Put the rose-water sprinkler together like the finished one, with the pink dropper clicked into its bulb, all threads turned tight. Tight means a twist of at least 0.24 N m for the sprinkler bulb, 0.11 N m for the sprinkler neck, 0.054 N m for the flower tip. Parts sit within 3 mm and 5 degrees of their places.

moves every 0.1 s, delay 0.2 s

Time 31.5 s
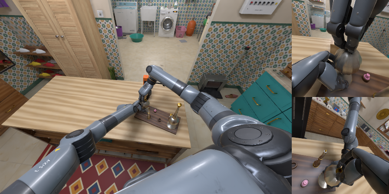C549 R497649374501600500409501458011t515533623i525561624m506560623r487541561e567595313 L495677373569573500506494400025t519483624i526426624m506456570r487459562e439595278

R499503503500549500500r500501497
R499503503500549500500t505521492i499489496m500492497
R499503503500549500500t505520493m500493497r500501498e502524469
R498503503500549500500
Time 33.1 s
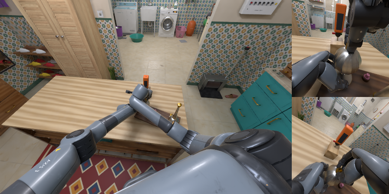C549 R496649374499600501539500592011t516533623i525561624m506560623r486543557e547620287 L495677373569573500506494400025t519482624i526425625m506456570r487459562e439595278

R500504504500489500500t501504499i500498499m500498499
R500504504499473500500t500499500i500501500m500501500e527498500
R500503503499457500500i500501500m500502500e542494502
R501503503500449500500t499499499i500502500m500503500
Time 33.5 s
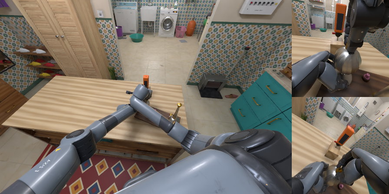C549 R496649374500600501527499596012t516532623i525562624m506560623r486543557e553619287 L495677373569573500506494400025t519482624i526425625m506456570r487459562e440595278

R501503503500447501500t499499500i500502500
R501503503500448501500i500502500
R501503503500448501500
R501502504500448501500t500499500r500500501
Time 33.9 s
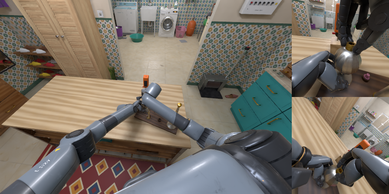C549 R496649374500600500454500589017t516530623i525564624m506563623r486543557e572612290 L495677373569573500506494400025t519482624i526425625m506456570r487459562e439595278

R501503504500448501500
R501503504500448501500
R500502504499448501500t501499500m500501501r500499504e483478533
R500502504499448501500r500499505e470483533
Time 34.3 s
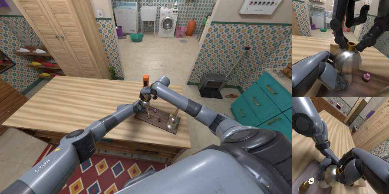C549 R497649373501600501405500531018t515529623i525564624m506563623r486543557e578599304 L495677373569573500506494400025t519482624i526425625m506456570r487459562e439595278

R499503504499448501500r500499504
R499503504500448500500r500499504
R499502504500447500500i500501500m500501500r500499504
R500503504499447500500
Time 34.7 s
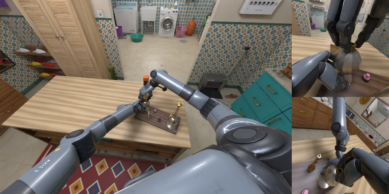C549 R497649374500600501415500447019t516528623i525564624m506564624r487541563e562592317 L495677373569573500506494400025t519482624i526425625m506456570r487459562e439595278

R500503504499451500500m500501501r500500502
R500502503500470499500r500500501
R500502503500488499500
hold
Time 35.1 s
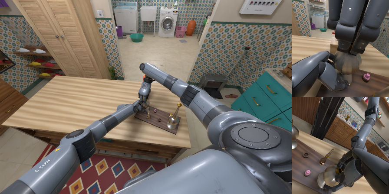C549 R497649374499600500462500407020t516528623i525565624m506565624r487540566e544584325 L496677373569572500506494400025t519482624i526425625m506456570r487459562e440595278

hold
hold
hold
R500504503499501500500t500504501i500497501m500494500
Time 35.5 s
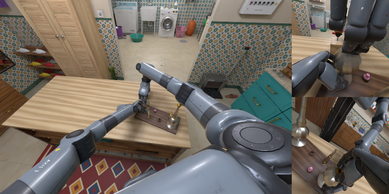C549 R497649374500600501467500406020t516529623i525565624m506565625r487540566e542583325 L495677373569573500506494400025t519482624i526425625m506456570r487459562e439595278

R500504503499503500500
R500503503500504500500t500504500i500496500
R500503503500505500500t501503499i500499499m500499499
R500504503499510500500t501507497i500497498m500498498r500500498
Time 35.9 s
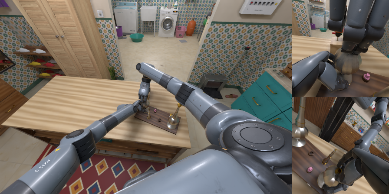C549 R497649374500600500464500407015t516530624i525563625m506560625r487540566e543584325 L495677373569573500506494400025t519482624i526425625m506456570r487459562e439595278

R500504503499518500500t502510497i500497499m500497498r500500497
R501504503500531500500t502514496i500495499m500495498
R501503502500543500500t503521493i499491498m500492497r500500497e549517483
R501503501499549501500t504524491i499489496m500492496r500500497
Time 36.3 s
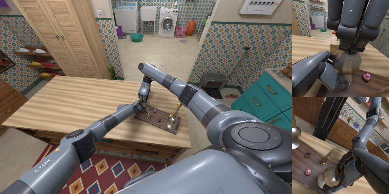C549 R497649374501600501445501417013t516531623i525562624m506559624r487540564e552588322 L496677373569572500506494400025t519483624i526425625m506456570r487459562e440595278

R501503501499550501500t506523492i499488496m500492496
R500503501499549500500t507521493i499489496m500493497r500500497
R500503501499549500500t507519494i499490497
R500503501500550501500t507517495i499492498m500494498r500501497
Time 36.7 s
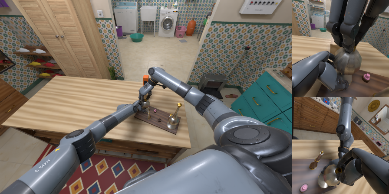C549 R497649374501600500403501475009t513533623i525561624m506557623r487540561e571595311 L495677373569573500506494400025t519483624i526426624m506456570r487459562e439595278

R499503501500550501500t506515496i499493498m500495498
R498504501500549500500t505512497m500496499r500501498e504524470
R497504501500549500500t505510497i499493498m500497499r500501499e490530471
R497504502500550500500t504508497i500495498m500499499r500501499e479530474
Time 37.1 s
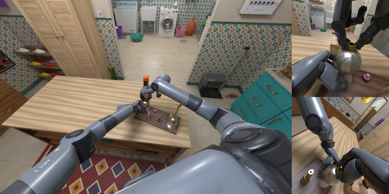C549 R497649374501600500412501547010t515534623i525562625m506557623r487541558e578603298 L495677373569573500506494400025t519483624i526426624m506456570r487459562e439595278

R497504502500549500500t504507498m500499499e469528479 L499514498
R497504503500549500500t504507499i500496499e462524485
R497504503500550499500t505510498i499494499e457518492 L499515498
R497504503500549499500t505515496i499492498m500496499
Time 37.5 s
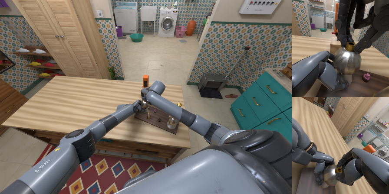C549 R496649374500600500468500595011t515532623i525562624m506557623r486542557e566615289 L495677373569573500506494400025t519482624i526425625m506456570r487459562e438595278

R497505504500546499500i499493498m500497499
R497504504499529499500t505512496i499494498m500498499
Rt505510497i500495498
Rt505509498i500496499m500499500
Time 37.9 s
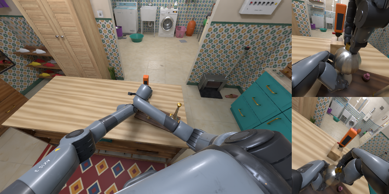C549 R496649374499600500536500593010t515532624i525561625m506557623r486542557e550619288 L495677373569573500506494400025t519482623i526425625m506456570r487459562e439595278

R498504504500500500500i500495499
Rt505511497i499494498m500498499
R499504504t504511497
hold
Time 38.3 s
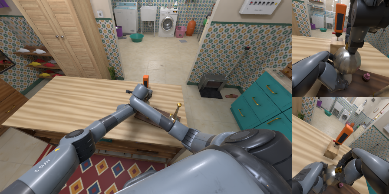C549 R496649374500600500539500592011t516532624i525562625m506557624r486542557e549619288 L495677373569573500506494400025t519482623i526425625m506456570r487459562e439595278

hold
hold
R498504504499496500500t503509498i500495499m500499500
R498504504500489500500t501504499i500498499
R498504504500473500500t500499500i500501500m500501500
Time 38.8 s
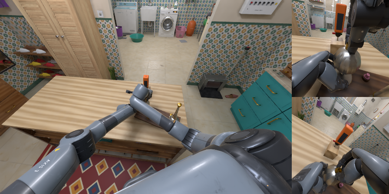C549 R496649374500600500538500592011t516532624i525562624m506557623r486542557e550619288 L495677373569573500506494400025t519482623i526425625m506456570r487459562e439595278

R498504504500457500500t500499500i500501500
R499504503500450501500t500498500i500501500m500503500e546487505
R500503502500448501500t500498500i500502500m500502500
R500503502500448501500t500497500i500503500m500503500
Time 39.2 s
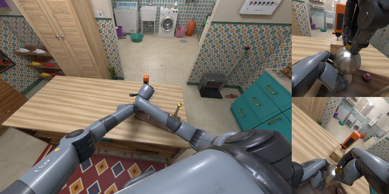C549 R496649374501600500492500600014t516530624i525563625m506558623r486542557e565616288 L495677373569573500506494400025t519482624i526425625m506456570r487459562e439595278

R500503503500449501500t500498500m500503500
R500503503499448501500i500501500
R500502504499448501500i500499500
R500502504499449501500e495474531
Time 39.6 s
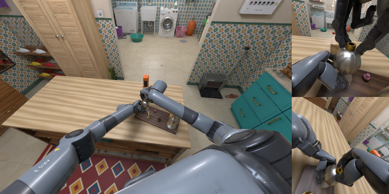C549 R496649373501600501417500556020t516528624i525566625m506562623r486542557e579603298 L495677373569573500506494400025t519482624i526425625m506456570r487459562e439595278

R501502504499449501500e481481530
R500503503499449501500m500501501r500499502
R500503504499448500500m500502501r500499505
R500503504499448500500m500502501r500498506
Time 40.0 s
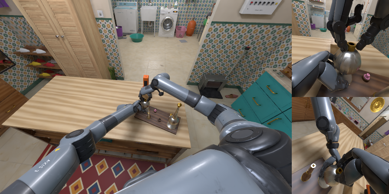C549 R497649374500600501400500492019t516528624i525565625m506562623r486542557e572594311 L495677373569573500506494400025t519482624i526425625m506456570r487459562e439595278

R499502504499448500500r500499506
R499503503499448499500t501500500i500501500m500501500r500499505
R500503503500452499500
R501502503500470499500m500501500r500500502
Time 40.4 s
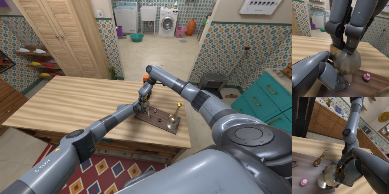C549 R497649374499600501435500424020t516528624i525565625m506564624r487540563e551586323 L495677373569573500506494400025t519482624i526425625m506456570r487459562e439595278

R501502503499489498500
Rr500500501
hold
hold
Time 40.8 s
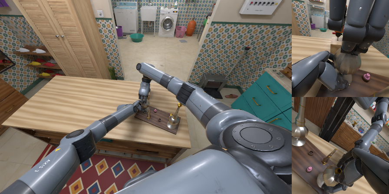C549 R497649374500600500467500406021t517528624i525566625m506565624r487540566e542583325 L495677373569573500506494400025t519482624i526425625m506456570r487459562e439595278

hold
R500504503500501500500t500505500i500495500m500496500
R500504503500502500500
R501504504499503500500t500501500i500495500m500496500
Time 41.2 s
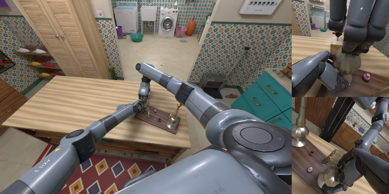C549 R497649374500600500467500406021t517528624i525566625m506565624r487540567e543583325 L495677373569573500506494400025t519482624i526425625m506456570r487459562e439595278

R501504503499505500500t500504499i500499500m500500499
R500504503500511500500t501511497i500497499m500498499r500500498
R500503503500519500500r500500497
R501503503499531500500t501512497i500496498m500497499
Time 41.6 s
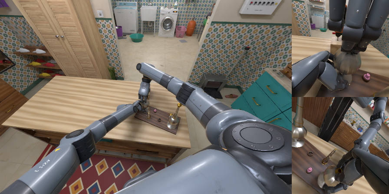C549 R497649374500600500460501408015t517530624i525561625m506562624r487540567e546584324 L495677373569573500506494400025t519482624i526425625m506456570r487459562e439595278

R501503502499543501500t502512496i500495498m500497498r500500497e548516485
R500503502500548501500t503513496i500494498m500496498r500500497
R500503502499549500500t504514495i499493498m500495498
R500503503499549500500t505517494i499492497m500493497r500500497
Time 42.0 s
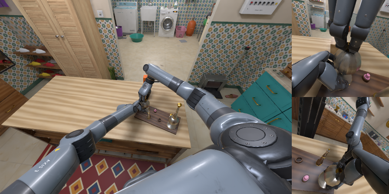C549 R497649374501600501419501441011t515533623i525561624m506561623r487540563e564591317 L495677373569573500506494400025t519482624i526425625m506456570r487459562e439595278

R499503503500549500500t505520492i499490496m500492496
R499503503500549501500t505520492i499489496m500491496r500501497
R500503503500549501500t504521492
R499503503500550500500t505521492r500501498e506523471
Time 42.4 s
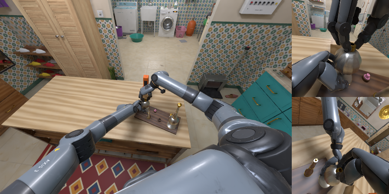C549 R497649374501600500401501512010t516534622i525561624m506560623r487540560e579597305 L495677373569573500506494400025t519482624i526425625m506456570r487459562e439595278

R499503503500549499500r500501498
R499504504500549499500
R499504504500550499500t505519493r500501499
R499504504500550499500
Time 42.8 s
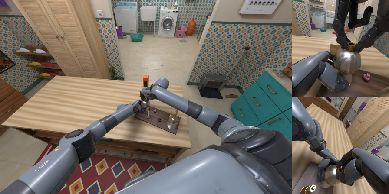C549 R496649373500600499435501576010t516534622i525561624m506560623r487542557e576608294 L495677373569573500506494400025t519482624i526425625m506456570r487459562e439595278

R499504504500550498500
R499504504500549498500t504518494i499490497m500493497
R499504504500545498500
R499504504499528499500i499491497
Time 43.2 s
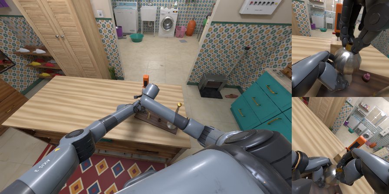C549 R496649374499600500505500600010t517534623i525561624m506560623r486542556e559617289 L495677373569573500506494400025t519482624i526425625m506456570r487459562e439595278

R500504504499510499500t504517494
Ri499492497
R500504503t505516494m500494497
Rt503512496i499494498m500496498
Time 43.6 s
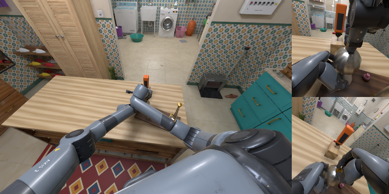C549 R496649374499600501539500592010t516533623i525560624m506560623r486542556e551618290 L495677373569573500506494400025t519482624i526425625m506456570r487459562e439595278

R500504503500497499500t501504499i500498499m500498499
R500504503500490500500t500499500i500501500m500501500
R501504503499473500500t500499500i500501500
R501504503499457500500t500498500i500501500m500502500e542491501
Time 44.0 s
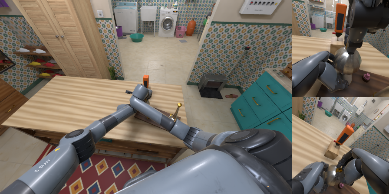C549 R496649374500600501535499594012t516533623i525561624m506560623r486542556e553618289 L495677373569573500506494400025t520482624i526425625m506456570r487459562e439595278

R501503503500450501500i500501500m500502500e547485505
R501503503500449501500i500501500
R501503503500449501500
R501502503499449501500m500499500
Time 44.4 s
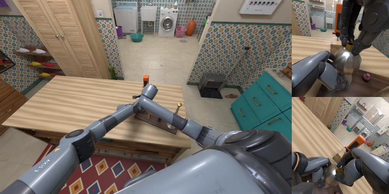C549 R496649374501600500472500596016t517530623i525563624m506563623r486542556e571612291 L495677373569573500506494400025t520482624i526425625m506456570r487459562e438595278

R501502504499449501500m500499500
R501503504499448501500
R501503504499449501500
R501502504499449501500
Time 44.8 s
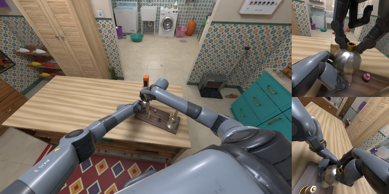C549 R496649373501600501412501548016t516530623i525564624m506562623r486542556e580598303 L495677373569573500506494400025t520482624i526425625m506456570r487459562e438595278

R500502503499449501500
R499502503499448501500
R499502504499448501500
R499502504499448500500
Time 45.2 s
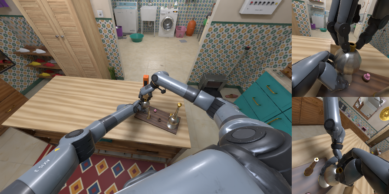C549 R497649374500600501404501473016t516530623i525564624m506562623r486542556e569591315 L495677373569573500506494400025t520482624i526425625m506456570r487459562e438595278

R499503503499448499500
R499503503499452499500
R499502503499470499500
Rt499500500
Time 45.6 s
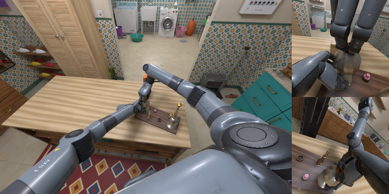C549 R497649374499600501450500413017t516530623i525564624m506562623r486542556e546583325 L495677373569573500506494400025t520482624i526425625m506456570r487459562e438595278

hold
hold
hold
Rt500501499
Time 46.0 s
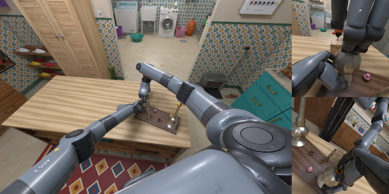C549 R497649374500600500466500406017t516529623i525564624m506562623r486542556e543582326 L495677373569573500506494400025t520482624i526425625m506456570r487459562e438595278

Rt501500500i500496500m500498501r500498511
R500504503500501500500t501499500
R500504503500503500500i500499500m500500501
R501503503499504500500t501509498i500498499m500499499r500500501
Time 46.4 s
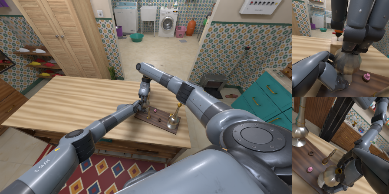C549 R497649374500600500466500406016t516529623i525562624m506561624r487541562e543582325 L495677373569572500506494400025t520482624i526425625m506456570r487459562e439595278

R501503503499507500500t502519495i500494497m500495497r500500497
R500504503500513500500i499493498m500494497
R500504503500525500500t502517495i499493498m500494498r500500497
R500503502499539500500t504519493i499491497m500493497r500500497
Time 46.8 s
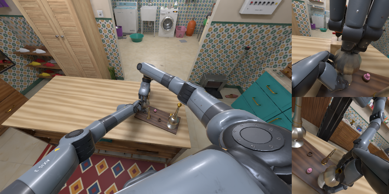C549 R497649374500600500457500410011t516532623i525560624m506560623r487540565e547584324 L495677373569572500506494400025t520483624i526425625m506456570r487459562e439595278

R500503502499547500500t504521492i499489496m500492496
R500503502499549501500t505523491i499489496m500491496r500500497e551513477
R500503502500549501500t505525490i499487495m500489495r500500497
R500504503500549500500t505527489i499486495m500488495
